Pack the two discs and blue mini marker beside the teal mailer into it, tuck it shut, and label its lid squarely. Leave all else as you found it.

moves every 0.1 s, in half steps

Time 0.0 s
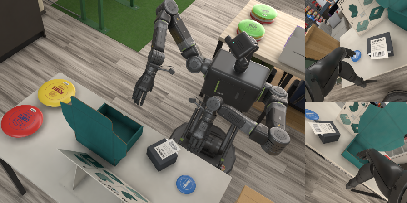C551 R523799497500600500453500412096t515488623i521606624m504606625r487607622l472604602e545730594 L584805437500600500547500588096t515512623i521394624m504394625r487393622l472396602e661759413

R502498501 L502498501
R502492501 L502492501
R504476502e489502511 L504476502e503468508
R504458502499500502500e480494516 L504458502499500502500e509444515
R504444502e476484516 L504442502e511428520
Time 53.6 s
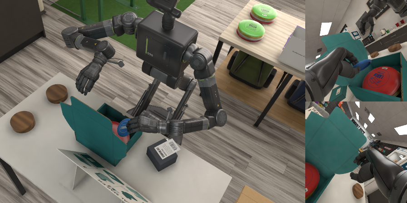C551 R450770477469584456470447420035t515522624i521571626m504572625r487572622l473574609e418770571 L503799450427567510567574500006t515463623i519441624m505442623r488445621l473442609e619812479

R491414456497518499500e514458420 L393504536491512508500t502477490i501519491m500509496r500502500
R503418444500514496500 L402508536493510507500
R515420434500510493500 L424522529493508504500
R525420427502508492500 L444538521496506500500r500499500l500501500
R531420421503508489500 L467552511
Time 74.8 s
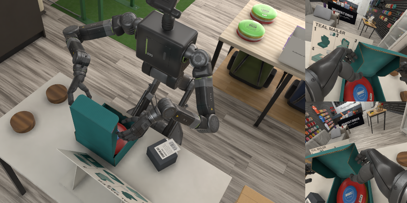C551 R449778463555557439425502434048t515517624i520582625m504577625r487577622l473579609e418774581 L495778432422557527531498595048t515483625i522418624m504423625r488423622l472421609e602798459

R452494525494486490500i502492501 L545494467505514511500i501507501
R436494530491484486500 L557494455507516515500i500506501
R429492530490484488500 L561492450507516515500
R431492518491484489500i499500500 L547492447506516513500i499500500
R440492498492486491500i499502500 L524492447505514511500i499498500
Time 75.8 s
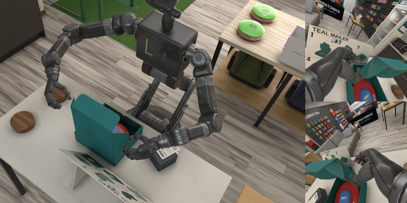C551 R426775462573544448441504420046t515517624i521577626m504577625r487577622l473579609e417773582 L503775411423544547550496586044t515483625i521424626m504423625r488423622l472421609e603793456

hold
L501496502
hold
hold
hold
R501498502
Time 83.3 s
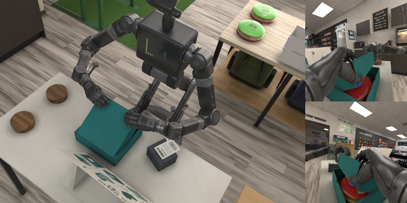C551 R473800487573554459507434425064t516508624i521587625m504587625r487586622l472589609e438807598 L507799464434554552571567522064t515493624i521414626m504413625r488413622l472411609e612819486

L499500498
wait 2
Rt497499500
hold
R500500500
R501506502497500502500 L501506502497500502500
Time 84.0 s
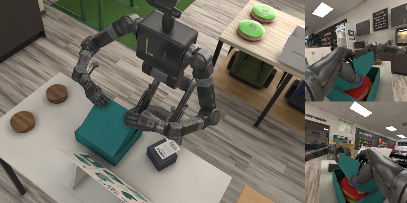C551 R473800487573554459507434426065t515507624i521587625m504587625r487586622l472589609e437807598 L507800463434554552571567522064t515493624i521414626m504413625r488413622l472411609e612819486

R505514504493502504500 L503512505493500504500
R507522507490500506500 L505520508490500506500
R506526510488500507500 L505524508488500507500
R505528508488500507500t498500500 L505530508488500507500
R505530508490500506500 L504530507490500506500
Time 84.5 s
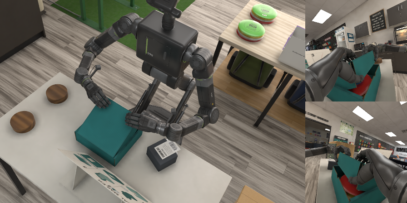C551 R474806488570555454511428431065t514507624i521587625m504587625r487586622l472589609e442811601 L508805465430554547567572516064t515493624i521414626m504413625r488413622l472411609e613821491

R505528504493500504500 L503528505493500504500
R504528502t499500500 L502526503
R500526500m500499500 L501526502
R500526500502500499500 L500524500502500499500
R499516503508500495500t500501500m500498500 L503516501510500494500
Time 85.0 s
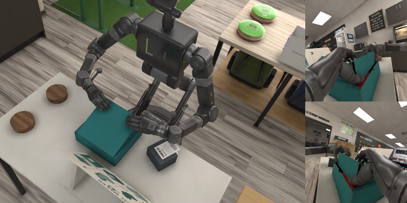C551 R474812489569554453511427433066t514506624i521587625m504587625r487587622l472589609e446814602 L509812466430554546566573515065t515493624i521414626m504413625r488413622l472411609e612823495

R501508509517500489500 L507506503515500490500m500501500
R502504518522500486500r500499500e478476518 L513494501514500491500t500499500
R505506527522500486500t500502500 L517484501
R505518527t500501500 L529468498
R505530523t501500500m500498499r501496500 L542462495497502499500
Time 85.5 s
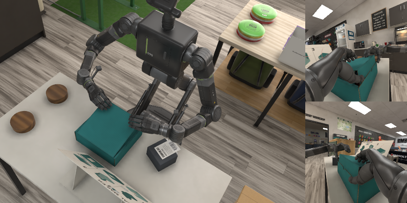C551 R475815495574554460505436423064t514508624i521587625m504586625r487589622l472589609e444810607 L514808466432554550570569520064t515493624i521414626m504414625r488413622l472411609e617821494

R503536517m500499500 L559466482493504500500
R501536513498498501500m500501500r500495500 L575476469487506501500
R501536509497498502500 L589490458482506502500
R501534506495500503500 L598498450478508502500
R502526503496500505500r500496500 L604502447477510500500
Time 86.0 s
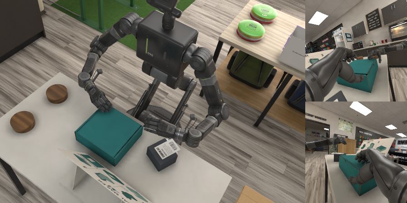C551 R476824497574554459506434425064t515507624i521587625m504586625r488587622l472589609e449814609 L534805456434560545570572507064t515493624i521414626m504414625r488413622l472411609e626816492

R500518500496500505500l499502499 L604502444474510500500
R499510498497500502500l500501500 L604502444474510500500e534466479
Rl500499500 L604502444474510500500e532464475
R500502500500500500500l500499500 L604502444474510500500e528464473
Rr499497500l500501500 L604504444474510500500e522464472
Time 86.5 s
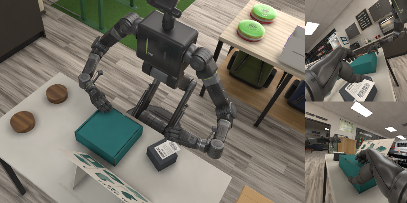C551 R476825497572554457508432427064t515507624i521587625m504586625r488587621l473589609e451815609 L560806442436568536568572486064t515493624i521414626m504414625r488413622l472411609e634808487

Rl500501500 L604504444476510499500
L599502447477508500500
Rl500499500 L578502458481508500500
L553502471486506500500
Rr499498500 L526500486
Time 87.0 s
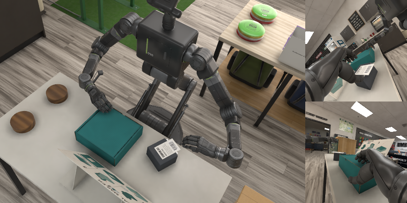C551 R476825497572554457508432427064t515507624i521587625m504586625r488586621l473589609e451815609 L579807431437573528566569471064t515493624i521414626m504414625r488413622l472411609e636801481

hold
hold
L497500499
hold
R498494501t500505500i500494500m500495500r500499500l500494500 L497504499501500502500t500495500i500504500m500505500r500505500l500503500
R498480501 L494512501502500503500
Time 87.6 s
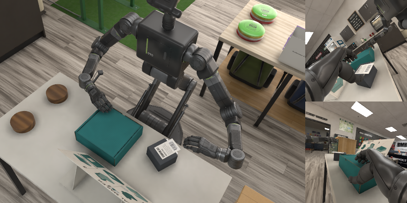C551 R476825497573554458508432427059t515510624i521583625m504583625r487586621l473585609e451815609 L580807431437572528566569471059t515490624i521416626m504417625r488416622l472414610e636800480

R498458501t500505500i500494500m500495500l499500500 L490528504504500510500t500495500i500504500m500505500r500505500l500503500
R498436501501500502500t500504500i500495500m500495500l500503500 L488544507507498515500t500496500i500505500m500505500r500505500l500504500
R494428494501502506500t500504500i500495500m500495500r500501500e455464500 L486556509508498521500t500496500m500505500r500505500
R485436483502504515500t500504500i500496500m500495500e446456489 L485558510509498522500t500496500i500505500m500505500r500505500l500503500
R473452465503504524500t500504500i500496500m500495500e441454471 L482552509507500519500t500496500i500505500m500505500r500505500l500503500
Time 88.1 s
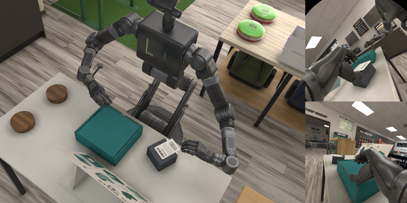C551 R474811495568560458511434425045t515516624i521576625m504576625r487587621l473587609e443808609 L577819433427560532555580476045t515484624i521423626m504424625r488424622l472419610e631807483

R464464450506506532500t500504500i500496500m500495500 L478540509505500511500t500496500i500506500m500505500r500505500l500503500
R458474441506508536500t500504500i500496500m500495500 L475528509t500496500i500506500m500505500r500505500l500503500
R456476441507510538500t500504500i500496500m500495500 L473516510t500496500i500506500m500505500r500505500l500503500
R456478441507508538500t500504500i500497500m500495500 L473508510t500496500i500506500m500505500r500505500l500503500
R456478441507508541500t500503500i500496500m500495500 L474502512t500496500i500506500m500505500r500505500l500503500
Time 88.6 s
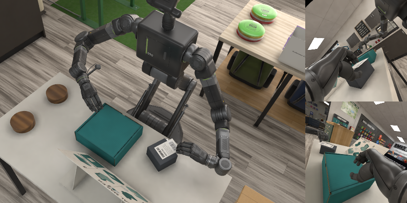C551 R463806481544580459525446420032t515522624i521570625m504567625r487587621l473587609e429797596 L571824435425557533553582477030t516478624i521432626m504433625r488432622l472424610e627811485

R457478439507508541500t500504500m500495500 L478502509t500496500i500506500m500505500r500505500l500504500
R458478441507510541500i500497500m500495500 L484500508t499495500i500506500m500505500r500505500
R465482449505508535500t500504500i500497500m500495500 L490498504t499495500i501506500m500505500r500505500l500504500
R474486462504506526500t499504500i500497500m500495500 L497498502t500495500i501506500m500505500r500505500l500504500
R484492479502504515500t499504500i500497500m500495500 Lt500495500i500507500m500505500r500505500l500505500
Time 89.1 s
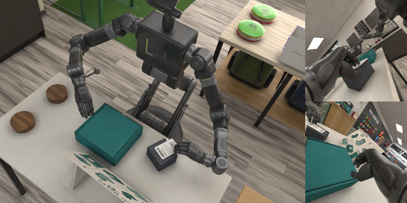C551 R453802469517591463534459415020t515528625i521565625m504559625r487587621l473587609e425790581 L568825436425557533553582477014t515471625i521442626m504441625r488440622l472430610e626812486

R493496493t500504500i500496500m500495500 Lt500495500i500507500m500505500r500505500l500506500
Rt500504500m500495500 Lt500495500i500507499m500505500r500505500l500506500
Rt500504500i500496500m500495500 Lt500495500i500502499m500505500r500505500l501506500
Rt500504500i500496501m500495500 Lt500495500m500505500r500505500l501506500
Rt500504500 Lt500494499m500501499l500506500
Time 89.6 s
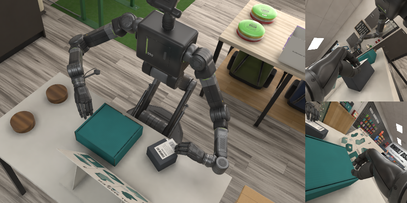C551 R453802468515592463534460415007t515534625i521559626m504552626r487587621l473587609e425790579 L568824436425557533552582477005t515466625i521446626m504445627r488448622l473440610e626812486

Rt500504500i500495500 Lt501494498i499504499m500503498r500506500l500509499
Rt500504500i500493500 Lt501492497i499507498m500504497l500510499
Rt500504500i500493500 L497498502r500503499
Rt500504500 L498494501m500503499r501504498
Rt500504500i500497499 L498486501
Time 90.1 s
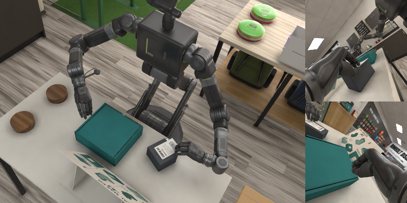C551 R453802468515591463534460415000t515539625i521551626m504551625r487587621l473587609e425790579 L568823436425557533552582477000t515463624i521447626m504447625r487451622l472451609e626812486

L498476501t501493498i500506498e513492501
Rt500505498i500497499m500499499r500499500l500499500 L498466501t501493498i500506498
Rt500504498i500499499 L498458504t501492497i500507497m500502499
L490448506500498500500t501491497i499507497
Rt501505498i500499499 L479438511t501490497m500503499
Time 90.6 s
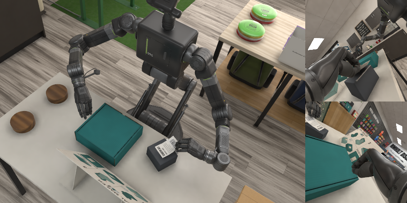C551 R453802468515591463534460415000t514539624i521548625m504550625r488586621l473586609e425790579 L566814437425558532553582478000t515461623i521450625m504448625r488453621l472451609e629811486

Rr500499500 L468432513501496502500i499507498
L462432515t502489496i499508497m501504498
Rt501505499 L450440517501496502500t502487496i499510496m501505498
Rr500499500 L432456524498494501500t502486495
L413474531498490501500t502485495i500510496r500501499e483520515
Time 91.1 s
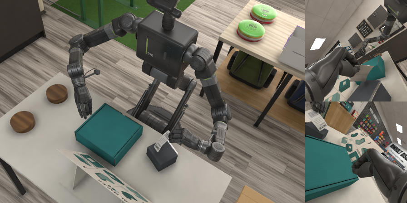C551 R453802468515591463534460415000t514539625i521548625m504550625r488585621l473586609e425790579 L554801441424557529554582479000t515460623i520450625m504449625r488454621l472451609e628812487

Rt501505498 L399488538501490502500t502484494i500511495m500506497e477526519
Rt501504498i500501500 L391496540501490502500t502483493i499512495
L389500541501488502500
L386502541499488503500
L388502540499488503500
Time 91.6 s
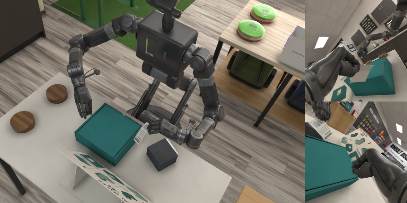C551 R453802468515591463534460415000t514539624i521548625m504550624r488585621l473586609e425790579 L527800451421556523554583485000t515460623i521450625m504449625r488454620l472451609e620819492

L386500541498488501500
L386500541500488500500
L386500541500488500500
L386502541501488502500i499513494m501507496r500499500
L392504539499488503500
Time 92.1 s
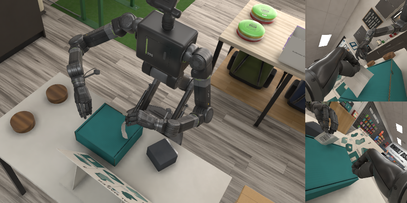C551 R452802468515591463534460415000t514539624i521548625m504550624r488585621l473586609e425790579 L499800461419556515555583491000t515460623i520450625m504450625r488453620l472451609e606825494

Rt500504499 L402508536498490501500
L424516529498492501500
L448528519500494500500
L473540510
L489546505
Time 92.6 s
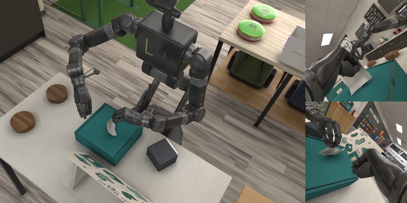C551 R452802468515591463534460415000t514539624i521548625m504550624r488585621l473586609e425790579 L485807467418556511555583493000t515460623i520450625m504450625r488453620l472451609e596828498

L499548503
L503552501
R502498499 L502550499t503483493m500504498
L499544498t504488495i499519492m500509495
Ri501502500 L496538500t504489495i499519493m500509496
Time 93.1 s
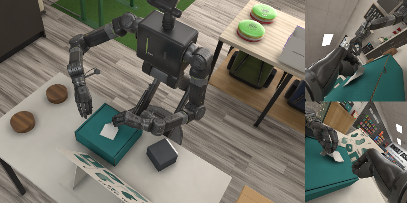C551 R453802469515591462534459415000t514539624i521548625m504550624r488585621l473586609e425790579 L486815467417555511555583493000t513453621i517443627m503446626r488453620l472451609e596829502

Lt504491496
Lt502490496i504513496m501505498
Lt501487495
L502504499i501514494m501506497
L502502499t500485494i498514495
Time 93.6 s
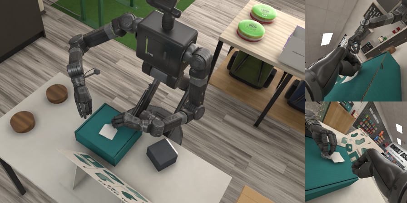C551 R453802468515591462534459415000t514539624i522548625m504550624r488585621l473586609e425790579 L485817467418556511555583493000t516455622i522445627m504447626r488452621l472451609e596829503

L502496499501500502500t500486494
L502488499500500504500
L502476499501500509500t500485493
L502464499501500513500
L503456501501500516500
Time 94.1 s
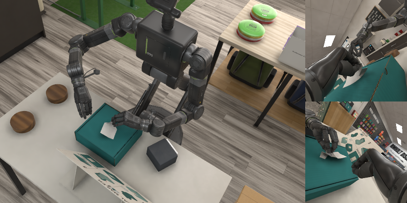C551 R452802468515591463534459415000t514539624i522548625m504550624r488585621l473586609e425790579 L485812467414550511549587494000t515455622i520445627m504446626r488452621l472451609e595830504

L503454501502500518500e500498496
L503454501501500516500e508496486
L502454499502500515500e503496489
L503456501503500517500e492500498
L503458501502500518500e493500497
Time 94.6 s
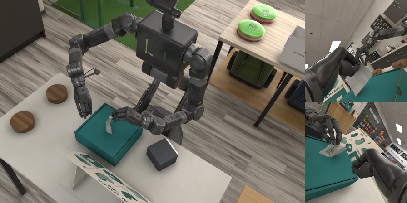C551 R452802468515591462534459415000t514539624i522548625m504550624r488585621l473586609e425790579 L485800467408537512537593496000t515455622i520445627m504446626r488452621l472451609e594829503

L503468501501500513500e500498493
L503476501500500507500t499484492i500513495e505496490
L502486499500500504500e503498493
Ri500501500
hold
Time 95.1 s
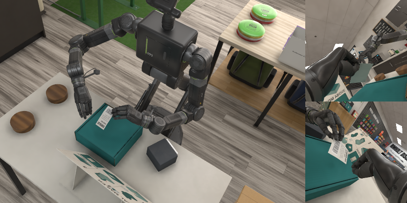C551 R452802468515591463534460415000t514539624i522548625m504550624r488585621l473586609e425790579 L485796467406532512532595496000t515455622i520445627m504446626r488452621l472451609e595829501

hold
hold
hold
L503500501
L504500502
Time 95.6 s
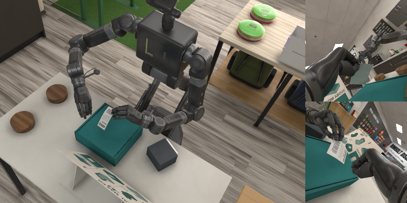C551 R452802468515591462534459415000t514539624i521548625m504550624r488585621l473586609e425790579 L485796467406532512532595496000t515455622i520445627m504446626r488452621l472451609e595829501

hold
hold
hold
L497500499500498500500t498484492
L493504497500496500500
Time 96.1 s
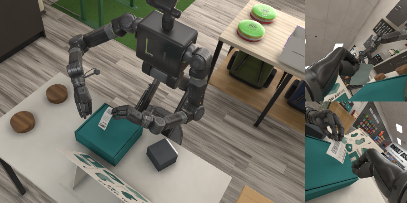C551 R452802468515591462534459415000t514539624i521548625m504550624r488585621l473586609e425790579 L485797467406532512532595496000t515455621i520445627m504446626r488452621l472451609e595829501

L485512495500492500500
L480518491500490500500e492502505
L479520492500490500500e492502505
L486520492499490498500
L496520498500494496500
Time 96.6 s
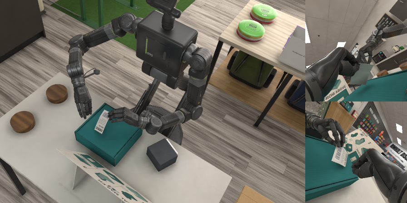C551 R452802468515591463534460415000t514539624i521548625m504550624r488585621l473586609e425790579 L480802465406533504533594499000t515455621i520445627m504446626r488452621l472451609e593829503

L507520500500496493500
L514520503499498491500
Ri500502500 L517520504499500491500
L515522505500500488500
L514522503500500488500
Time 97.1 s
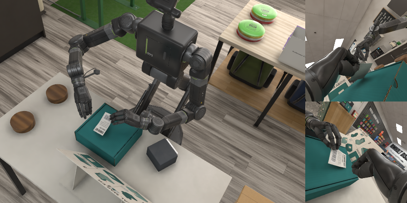C551 R452802468515591462534459415000t514539624i521548625m504550624r488585621l473586609e425790579 L483807466409541503541591499000t515455621i520445627m504446626r488452621l472451609e597829503

L512522504500500486500
L509520504500500486500
L508520505500500488500
L506520501500500488500
L504520502501500490500
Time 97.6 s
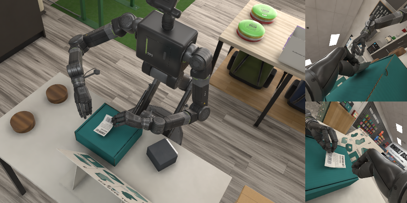C551 R452802468515591462534459415000t514539624i521548625m504550624r488585621l473586609e425790579 L485813466414551503551586498000t515455621i520445627m504446626r488452621l472451609e602828500

L503518501499500491500
L504516502500500493500
L503510501
hold
hold
